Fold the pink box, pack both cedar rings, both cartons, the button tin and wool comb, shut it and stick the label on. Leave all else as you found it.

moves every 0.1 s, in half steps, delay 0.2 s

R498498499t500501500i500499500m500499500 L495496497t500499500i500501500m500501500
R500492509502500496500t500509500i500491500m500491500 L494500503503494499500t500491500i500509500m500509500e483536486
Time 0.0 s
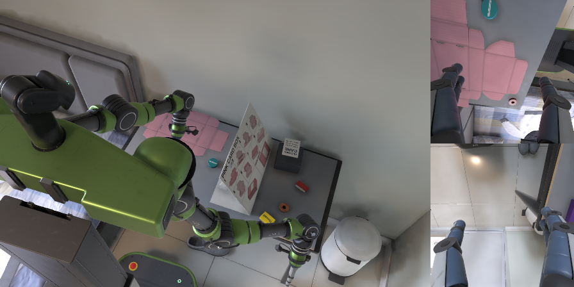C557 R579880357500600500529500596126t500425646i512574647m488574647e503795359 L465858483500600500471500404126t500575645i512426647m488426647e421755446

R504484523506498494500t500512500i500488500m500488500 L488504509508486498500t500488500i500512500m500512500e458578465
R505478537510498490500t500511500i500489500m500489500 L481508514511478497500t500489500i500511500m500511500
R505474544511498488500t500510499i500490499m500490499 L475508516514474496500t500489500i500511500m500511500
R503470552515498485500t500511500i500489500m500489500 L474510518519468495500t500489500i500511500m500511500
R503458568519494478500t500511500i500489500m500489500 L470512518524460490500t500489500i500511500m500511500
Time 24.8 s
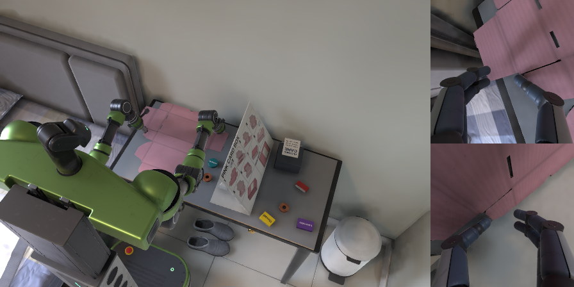C557 R505898544495571571432446550039t500471645i512528647m488528647e475838429 L409899542504585553561540431040t500529645i512472646m488472646e369856443

R444502440500494500500 L462504523500490500500t500501501
R435502428500492500500t500499500 L450506525499488502500
R432502421500492500500 L445506525501488503500t500502501
R433502419500492500500t500498501 L446508523501488503500
R434502418499492502500t500498501 L449512522502490501500t500503501
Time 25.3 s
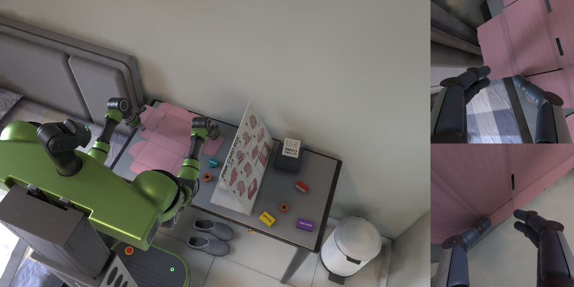C557 R497898535493571570430446547038t500473645i512528647m488528647e471846420 L405899545502585553563540434038t500527645i512472646m488472646e368855445

R435502419499492502500t500497501 L456510517500490500500t500504501
R436502417499490502500 L462510515
R434504416500490500500 L470508513499494502500
R434504416499490502500t500498500 L473504512501494503500t500505501
R434504416499490502500 L480502507
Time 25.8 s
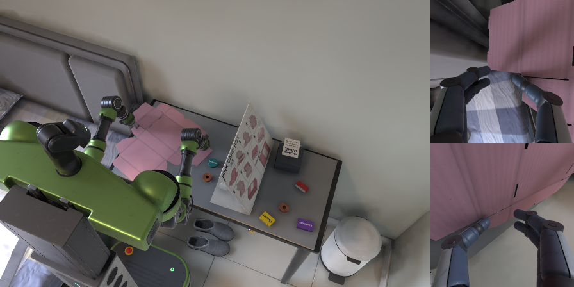C557 R483898518489571570427446543040t500471646i512528647m488528647e465856403 L395901550498585553568540438038t500527645i512472646m488472646e366855447

R435504414499488502500 L484500505502496501500t500505501
R436504412499488502500 L487500502500496500500
R438504413501488503500 L491500500
R438504413501488503500t500499501
R439504412501488503500 L500498496
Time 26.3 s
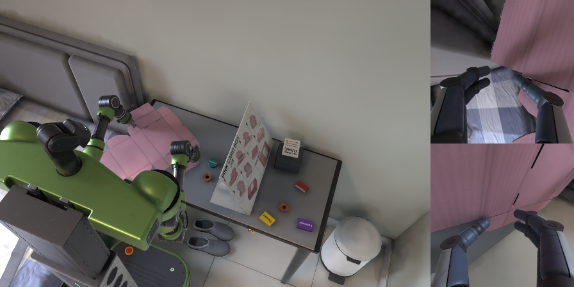C557 R472898503485571569425447538040t500470645i512528647m488528647e461861386 L391901551496585553569541440040t500529646i512472646m488472646e365855448

R439504412499486502500 L504498493
R439504412499486502500 L506498489500502500500
R441504413499484502500t500499500 L510498485
R441504413499484502500 L514498483500504500500t500502500
R441504413499484502500 L520496481500504500500
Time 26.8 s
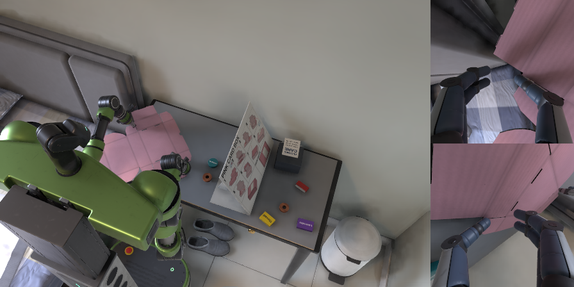C557 R459898485479571567421447531040t500471646i512528647m488528647e460863369 L391901551496585553569541441041t500530646i512472646m488472646e365855447

R441504413499484502500 L523496479500506500500t500502500
R444502412499482502500 L527494476501506498500
R444502412500480504500 L529496473500508500500
R444504412500480504500 L532496467500508500500
R444504412501478503500 L535496465500510500500
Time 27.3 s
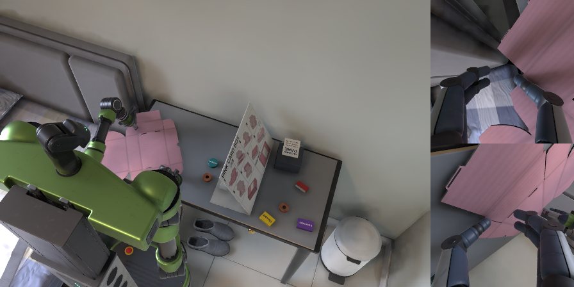C557 R447898467472571564418447523039t500471645i512528647m488528647e462861352 L395901547497585553568541438039t500529645i512472646m488472646e366856445

R446506411499478502500 L540496460500510500500
R446508411499476502500t500498501 L544498458500512500500t500507501
R447510409499476502500t500497501 L546500454500512500500
R447512409499474502500 L550500450498514499500t500509501
R450514408499472502500t500495501 L554502448498514499500t500509502
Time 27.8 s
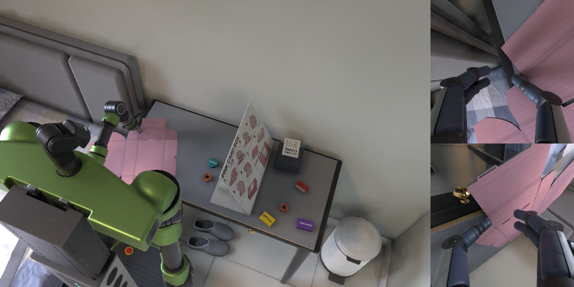C557 R436899450462571560416446511037t500473645i512528647m488528647e470857338 L402899540501584554563541434036t500525644i512472646m488472646e367857441

R451508411499470502500t500499500 L557502442500516500500t500509502
R451510411500468500500 L563504436500518500500
R454510413500468500500t500501500 L565504433499520502500t500509502
R460508423500472500500 L559506439499518502500
R470506438499478502500t500501500 L548506451500516500500
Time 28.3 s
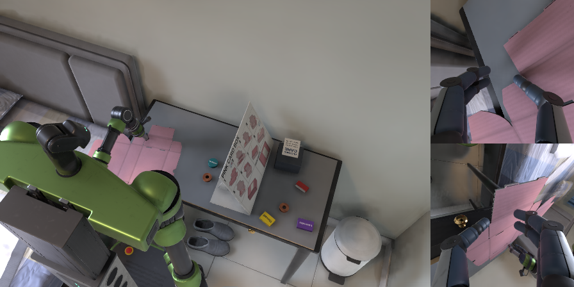C557 R427901434452571552416446496041t500469646i512528647m488528647e482852330 L412899531506584553557541429039t500528645i512472646m488472646e368859435

R481504460499486502500 L530506466
R490500481 L515504481
R495488493500496500500 L505494491t500509501
R498474499 L500480496
R498450499t500501499 L499456497t500509501
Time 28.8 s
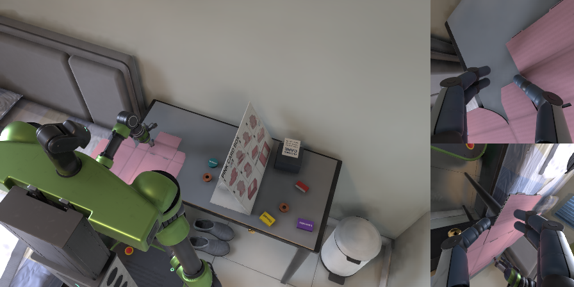C557 R421902422445571545417446485040t500470646i512528647m488528647e493848329 L421899522511584552550541424039t500528645i512472646m488472646e368860431

R498436499 L499438497
R498446499 L500444500t500497500
L498466499t500493499
R498488499 Lt500493499
hold
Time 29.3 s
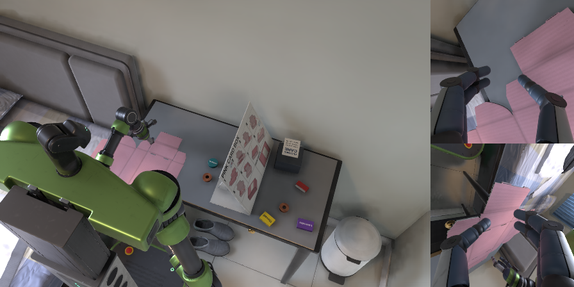C557 R421893422445571544417446484039t500471645i512528647m488528647e493848329 L422891522511585552550541423046t500535646i512472646m488472646e369859432

hold
Lt500499500
hold
hold
R498502499 L498500499
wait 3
R519486527503518511500t500502501i500498500m500498500 L501494489514518503500t500498500i500502500m500503500
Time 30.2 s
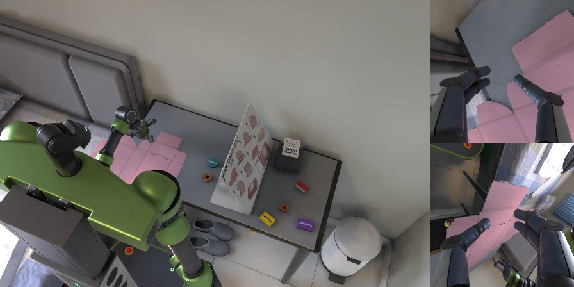C557 R421892422445571544417446484039t500471645i512528647m488528647e493848329 L421890522511585552550541423040t500529646i512472646m488472646e369859432

R541472554505538521500t500503499i500497499m500497499 L503490481528536507500t500496499i500503500
R565458572508554527500t500502500i500498500m500498500 L507482472544548508500t500498500i500502500m500502500
R580452574511560529500 L508476468550552509500t500495499i500503500m500503500
R592448574513562530500 L510470465550554509500t500500501i500500501m500500501
R599448573516562529500 L512466466548556513500t500501500i500499500
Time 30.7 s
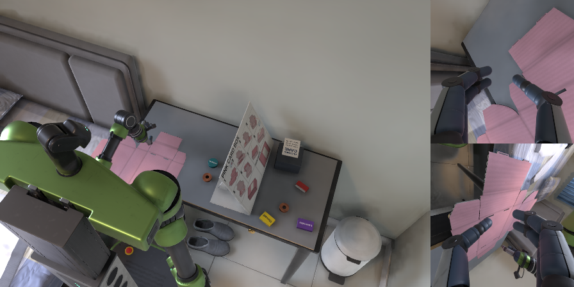C557 R428888431448564556422438498035t500474645i512526646m488526646e486848325 L422888520519576562535554423035t500526645i512474646m488474646e367861428

R600446580519560531500 L513466468542558519500i500499500m500499500
R599444586524558531500 L513466468534560526500t500501500
R596442594527552531500 L512468470527562531500
R594442600529548530500 L514470471520562534500
R598442595530544528500 L511470472519564536500
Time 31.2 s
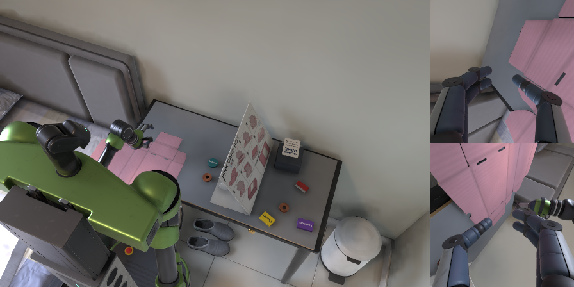C557 R445878445462548579439423518035t500474645i512526647m488526647e466849320 L425882514537560571502576435035t500527645i512474647m488474647e362862416

R599444582529540525500 L511472472517560535500
R577458554523530517500 L507478479513544526500
R545474527
L501494494
hold
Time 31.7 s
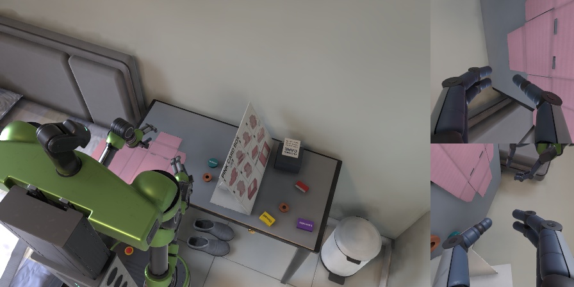C557 R466866464482525595461409516035t500474645i512526647m488526647e453855331 L428876508551562560459579454035t500527645i512474647m488474647e363862417

hold
hold
R498496499 L499496497
R498486499e500486500 L499486497e500486500
R498470499e500470500 L499468497e500470500
R499452497e500454500 L498450499e501454503
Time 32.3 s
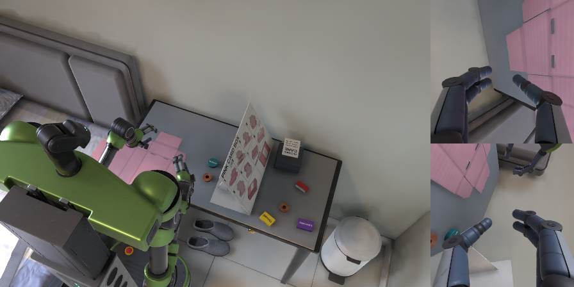C557 R467865465484523596462409516035t500474645i512526647m488526647e453855332 L428876508551562559457578456035t500527645i512474647m488474647e363862417

R499436497e499448502 L498436499e503446504
R499432497e501446503 L498434499e503444504
R498436499e501444503 L499438497e503444504
R498440499e500444500 L499440497e501444503
R498442499e500444500 L499442497e502444501
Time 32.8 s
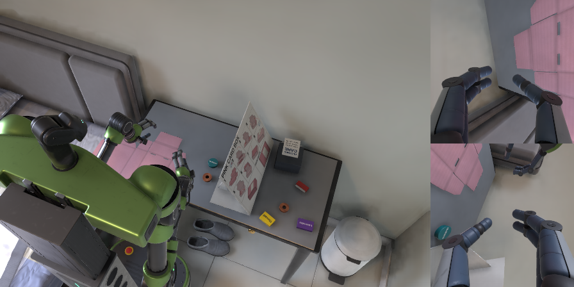C557 R467856465484523596462409516035t500474645i512526647m488526647e453847332 L428866508551562560457578456035t500527645i512474647m488474647e363854418

R499444497e500444500 L498444499e500444500
R499446497e498444499 L498446499e500444500
R499446497e498444499 L498446499e500444500
R499444497e500444500 L499444497e500444500
R498448499e499444497 L499448497e498444499
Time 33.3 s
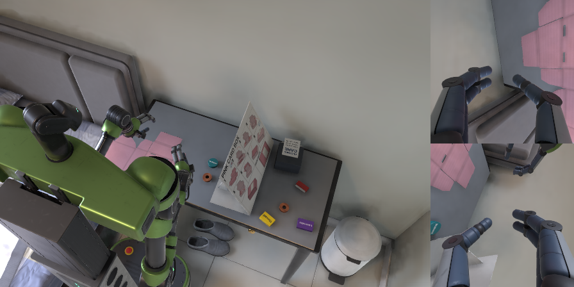C557 R467844465484523596462409516035t500474645i512526647m488526647e453836332 L428854508551562559457578456035t500527645i512474647m488474647e363843418

R498460499e499448497 L499460497e497450496
hold
hold
hold
hold
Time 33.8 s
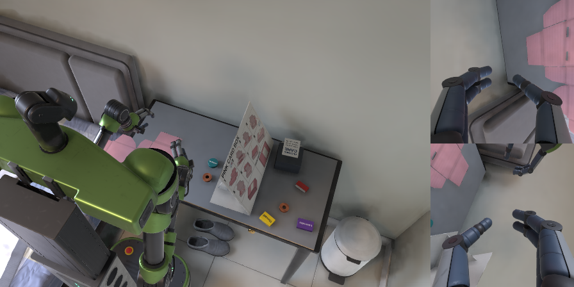C557 R467836465484523596462409516035t500474645i512526647m488526647e453826332 L428846508551562559457578455035t500527645i512474647m488474647e363833417

B498500501
R499498497 B490501505
B477503513
B462504521
B450505527
B442506531
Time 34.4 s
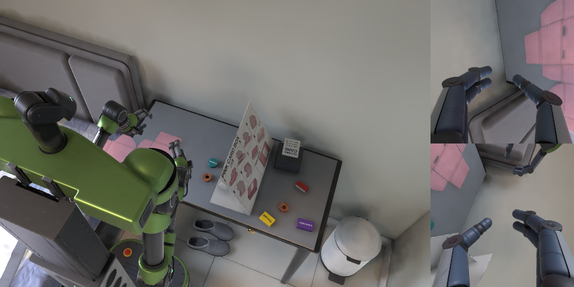C557 R464836464482524596462409515035t500474645i512526647m488526647e451825328 L424847506550562560457578454035t500527645i512474647m488474647e360832413

B439506533
B439506533
B444506531
B453505527
B464503521
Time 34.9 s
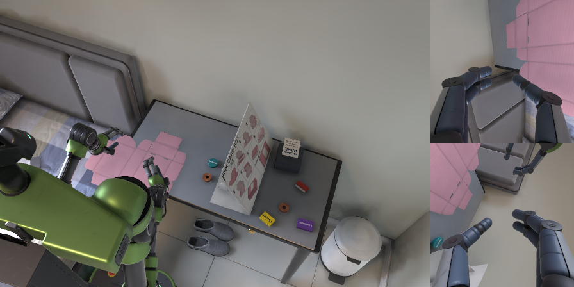C557 R441835444473523593460409511035t500474645i512526647m488526647e442825308 L398845482544562565462579451035t500527645i512474647m488474647e342832381

B477502513
hold
hold
hold
hold
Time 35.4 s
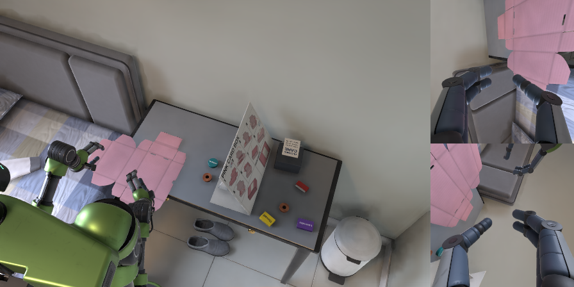C557 R426835428466523591459409508035t500474645i512526647m488526647e439825296 L380845463539561569466579449035t500527645i512474647m488474647e334832363

hold
hold
hold
hold
hold
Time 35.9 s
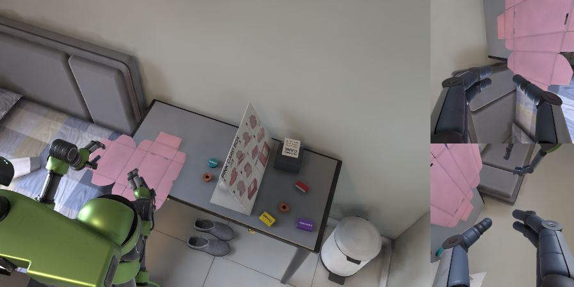C557 R427836430466523591460409508035t500474645i512526647m488526647e439825296 L380846465539562568466578448035t500527645i512474647m488474647e334832363

hold
hold
hold
R508544498500504509500 L509538491506514489500
R517592498500510516500 L517580486512528479500
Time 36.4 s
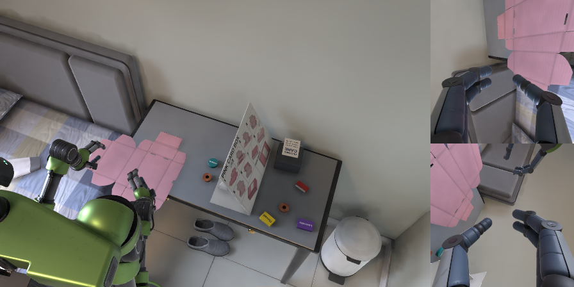C557 R427836430466523591460409508035t500474645i512526647m488526647e439825296 L381846465539562568466578448035t500527645i512474647m488474647e334832363

R530630491498518524500 L514614475519536469500
R536640481499524527500 L504622463527534463500
R542640469499528527500 L486622451536524460500
R545640461500530525500 L471620441541514463500
R545640456502530526500 L462618436540504469500
